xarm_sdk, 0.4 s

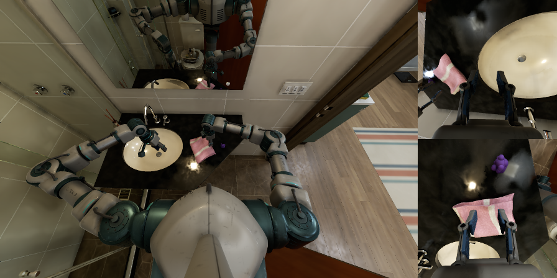R 467 1 958, 0 -1 -100, -95 -32 0, 43. L 385 283 1023, -5 -21 -98, 26 94 -21, 39. Base. Head 0 62. Camera 53 4 1771, 47 0 -88, 0 -100 0
right.set_servo_cartesian([466.5, 0.9, 957.7, 179.8, -0.5, -71.2])
right.set_gripper_position(380)
left.set_servo_cartesian([384.6, 282.8, 1023.5, -167.7, 0.3, 164.7])
left.set_gripper_position(350)
base.move(0.0, 0.0, 0.0)
head.move(0.0, 61.9)

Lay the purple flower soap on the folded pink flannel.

right.set_servo_cartesian([466.8, -30.4, 957.3, 179.7, -0.5, -87.8])
right.set_gripper_position(435)
left.set_servo_cartesian([384.6, 282.7, 1023.5, -167.7, 0.3, 164.7])
base.move(-0.1, 0.0, 0.0)
head.move(0.1, 61.9)
